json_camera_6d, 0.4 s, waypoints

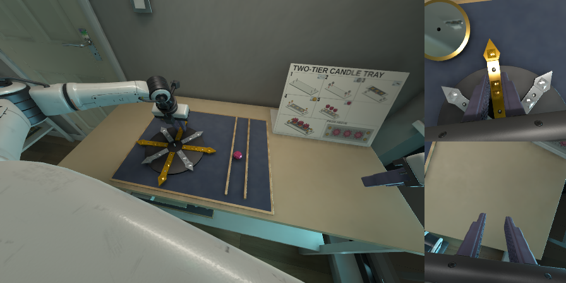R 412 97 348, 16 39 91, 99 -8 -14, 35. L -147 -63 664, 5 35 93, 99 11 -9, 21. Base. Head 23 50. Camera 508, 0 -64 -77
{"right": {"position": [0.412, 0.097, 0.348], "rotation": [-0.017, -0.917, 0.399, 0.987, -0.080, -0.142], "gripper": 0.035}, "left": {"position": [-0.147, -0.063, 0.664], "rotation": [0.137, -0.928, 0.345, 0.989, 0.111, -0.094], "gripper": 0.021}, "base": [0.000, 0.000, 0.000], "head": [0.404, 0.881]}

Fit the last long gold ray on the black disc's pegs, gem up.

{"right": {"position": [0.412, 0.098, 0.348], "rotation": [-0.016, -0.917, 0.399, 0.987, -0.079, -0.142], "gripper": 0.035}, "left": {"position": [-0.146, -0.062, 0.665], "rotation": [0.147, -0.927, 0.344, 0.988, 0.119, -0.101], "gripper": 0.035}, "base": [0.000, 0.000, 0.000], "head": [0.398, 0.881]}
